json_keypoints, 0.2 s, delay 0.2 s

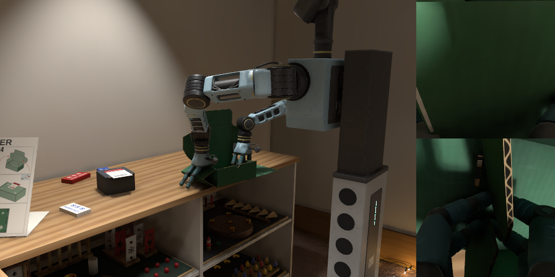R 457 -89 776, 0 12 -99, -4 99 12, 0, tips 18 0 127, 19 15 130, -19 7 127, -19 -9 126. L 487 142 765, 0 0 -100, 12 99 0, 112, tips 19 89 117, 19 -86 120, -19 -90 116, -19 93 114. Base. Camera -526 1220 1230, 66 -73 -18, -74 -67 0
{"right": {"points": [456.5, -103.5, 894.9, 457.1, -99.3, 774.5, 456.3, -79.4, 776.9], "thumb": [17.9, 0.5, 127.0], "index": [18.6, 14.6, 129.7], "middle": [-18.6, 7.0, 126.7], "ring": [-18.6, -9.1, 126.2]}, "left": {"points": [486.2, 141.7, 884.6, 494.5, 207.3, 764.7, 478.8, 76.5, 764.5], "thumb": [18.8, 89.3, 116.8], "index": [18.6, -85.9, 120.4], "middle": [-18.6, -90.4, 116.1], "ring": [-18.6, 93.4, 114.0]}, "base": [0.0, 0.0, 0.000]}

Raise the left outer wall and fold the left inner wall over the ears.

{"right": {"points": [457.6, -103.8, 891.3, 457.7, -99.9, 771.0, 456.9, -80.1, 773.3], "thumb": [18.3, 7.1, 123.3], "index": [18.6, 4.4, 126.3], "middle": [-18.6, -1.2, 123.0], "ring": [-18.6, -3.3, 124.2]}, "left": {"points": [486.0, 141.4, 878.6, 494.1, 207.1, 758.7, 478.2, 76.3, 758.4], "thumb": [18.8, 89.3, 115.8], "index": [18.6, -81.6, 123.8], "middle": [-18.6, -85.6, 120.5], "ring": [-18.6, 93.1, 114.3]}, "base": [0.0, 0.1, 0.000]}
